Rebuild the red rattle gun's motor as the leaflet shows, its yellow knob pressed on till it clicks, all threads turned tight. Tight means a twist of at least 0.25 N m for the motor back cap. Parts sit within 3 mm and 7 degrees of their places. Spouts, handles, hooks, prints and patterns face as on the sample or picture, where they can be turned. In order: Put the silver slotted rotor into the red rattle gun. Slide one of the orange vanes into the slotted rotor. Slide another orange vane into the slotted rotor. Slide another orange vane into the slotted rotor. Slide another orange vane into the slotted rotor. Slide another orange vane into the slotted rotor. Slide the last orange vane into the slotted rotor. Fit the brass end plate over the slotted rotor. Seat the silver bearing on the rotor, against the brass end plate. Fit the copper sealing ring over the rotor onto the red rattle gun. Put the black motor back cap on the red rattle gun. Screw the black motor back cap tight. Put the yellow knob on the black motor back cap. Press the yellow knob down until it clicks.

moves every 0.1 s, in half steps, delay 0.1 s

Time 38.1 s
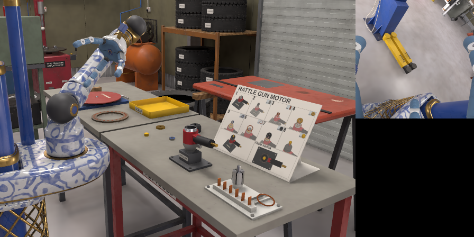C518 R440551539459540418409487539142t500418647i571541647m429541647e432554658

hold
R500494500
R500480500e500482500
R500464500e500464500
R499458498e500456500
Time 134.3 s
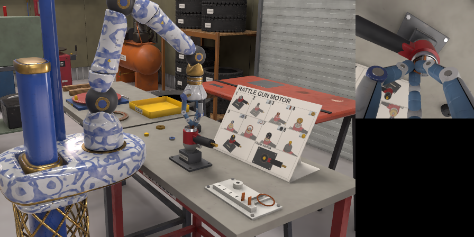C518 R518616610500600499448501585002t500490647i507504647m492504647e455506590

R500512500
hold
hold
hold
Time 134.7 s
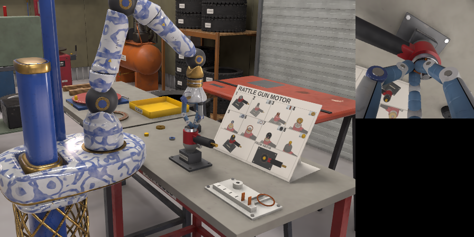C518 R518618610500600499448501585002t500490647i507504647m492504647e456506590

Ri497500499m503500499
R500498500i499500500m501500500
R502496499t500499500i501500500m499500500
Rt500498500i501501500m499501500
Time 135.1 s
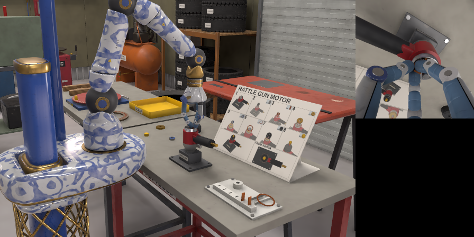C518 R518617610500600499448501585003t500490647i508504647m491504647e456506590

Rt500497500i502501499m498501499
Rt500497500i502502500m498502500
Rt500493500i507504500m494504500
Rt500493500i508505500m493505500
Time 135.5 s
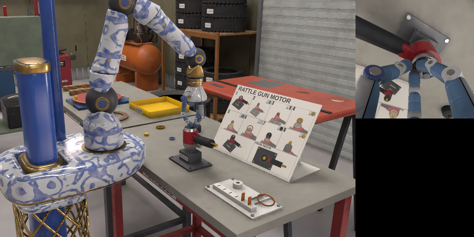C518 R518617610500600499448501585009t500487647i510506647m489506647e456506590

hold
R500490497
R501468494500504497500i501501500
R507456477501514492500
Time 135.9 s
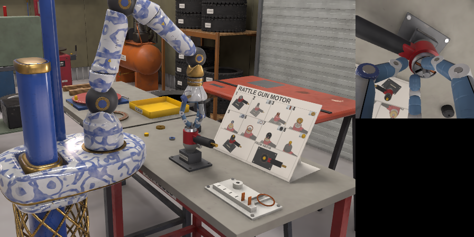C518 R519616609500600499448501585023t500480647i517510647m483510647e456506590

R518460448505524481500
R527476427508532474500
R530490417509536468500
R533504415507540467500
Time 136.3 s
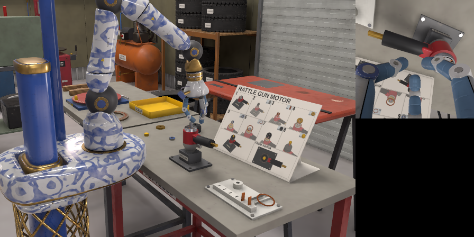C518 R523609598515599502465503594024t500480647i517510647m483510647e446504587

R535512411505544474500
R539518405504548482500
R541524401504552489500
R541528401506552495500
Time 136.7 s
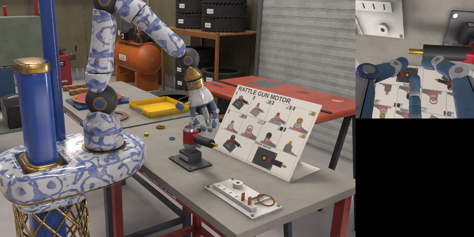C518 R531611578531595499497502600024t500480647i517510647m483510647e445504584

R540530404508552497500
R542534403508554494500
R540536404508554494500
R539540405509552498500
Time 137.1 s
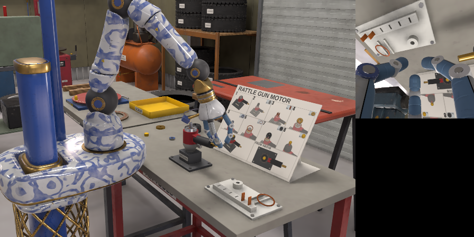C518 R539618558533594493535495594024t500480647i517510647m483510647e457506582

R540544407511550504500
R537544414512546513500
R535546421515542523500
R532548430517538529500
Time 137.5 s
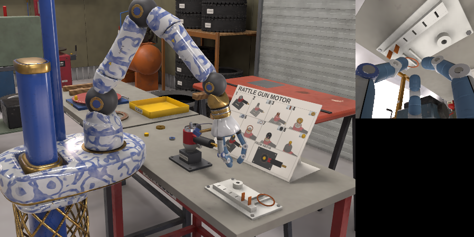C518 R547627539523597491566491575024t500480647i517510647m483510647e474513576

R530554437517534532500
R524556449514530525500
R516556468508522514500
R506542485502514506500
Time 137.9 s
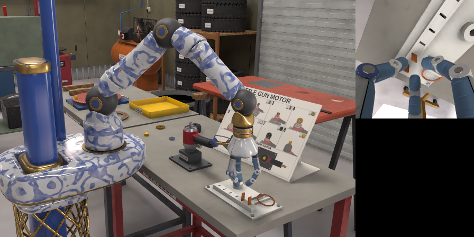C518 R552638527502600499582499557024t500480647i517510647m483510647e494529568

R500520497
R500504500
hold
hold
